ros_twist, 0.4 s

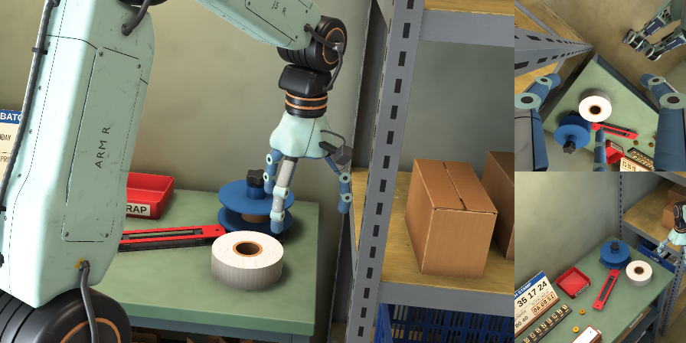R 323 -288 215, 0 0 -100, 0 100 0, 128, tips 0 -72 147, 62 36 147, -62 36 147. Base. Camera -534 -148 659, 91 -8 -41, -6 -100 5

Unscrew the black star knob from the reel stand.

twist: {linear: {x: 0.167, y: 0.022, z: -0.008}, angular: {x: 0.00, y: 0.01, z: -0.44}}
gripper: {position: 0.100}
thumb: {thumb_x: 0.000, thumb_y: 0.018, thumb_z: -0.001}
index: {index_x: -0.033, index_y: -0.019, index_z: 0.000}
middle: {middle_x: 0.033, middle_y: -0.019, middle_z: 0.000}
cmd_vel: {linear: {x: 0.000, y: 0.000}, angular: {z: 0.000}}
